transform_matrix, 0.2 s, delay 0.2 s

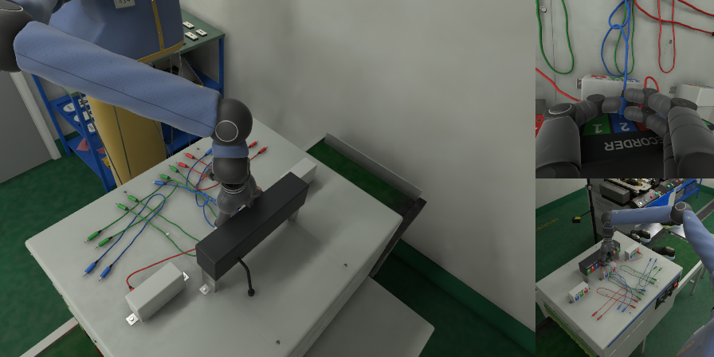R 907 -241 103, -12 25 -96, -7 96 26, 2, tips 0 -16 159, 15 8 162, -15 10 160. Base. Camera 1302 -660 887, -41 54 -74, 73 68 9
matrix: -0.991 -0.068 -0.116 0.907 -0.095 0.964 0.249 -0.241 0.095 0.257 -0.962 0.103; gripper: 0.002; thumb: 0.000 -0.016 0.159; index: 0.015 0.008 0.162; middle: -0.015 0.010 0.160
base: 0.000 0.000 0.000

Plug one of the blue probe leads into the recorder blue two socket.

matrix: -0.982 -0.038 -0.187 0.913 -0.084 0.966 0.245 -0.242 0.172 0.256 -0.951 0.104; gripper: 0.000; thumb: 0.000 0.000 0.150; index: 0.015 -0.007 0.152; middle: -0.015 -0.003 0.154
base: 0.000 0.000 -0.001
